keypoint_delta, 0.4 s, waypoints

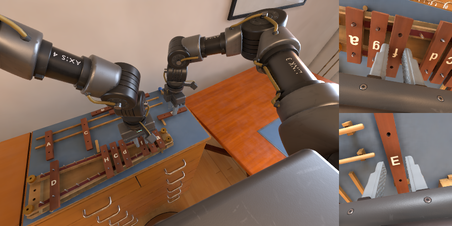R 15 527 473, -6 100 -3, 46 0 -89, 33. L -106 497 281, 0 100 0, -89 0 -45, 23. Base. Camera 1522, 0 76 65, 100 0 0

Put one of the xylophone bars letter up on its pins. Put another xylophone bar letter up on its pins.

R499515499515500471485500529 L500509500487499493513500507 B500500500
